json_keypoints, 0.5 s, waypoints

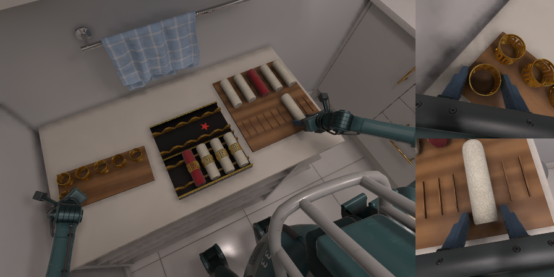R 457 -401 33, 58 -1 -82, -2 -100 -1, 54. L 559 523 29, 59 27 -76, 42 -91 0, 55. Base. Camera 168 171 893, 40 -20 -90, -44 -90 0
{"right": {"points": [387.9, -400.3, 131.0, 457.9, -364.3, 33.1, 456.4, -437.9, 32.7]}, "left": {"points": [488.0, 490.4, 120.9, 574.3, 488.7, 29.5, 543.0, 557.0, 29.5]}, "base": [0.0, 0.0, 0.000]}

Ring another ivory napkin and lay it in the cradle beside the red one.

{"right": {"points": [388.0, -400.3, 131.0, 457.6, -377.8, 33.1, 456.7, -424.4, 32.8]}, "left": {"points": [488.2, 490.3, 120.7, 570.0, 498.1, 29.2, 547.5, 547.4, 29.2]}, "base": [-0.1, 0.2, 0.000]}
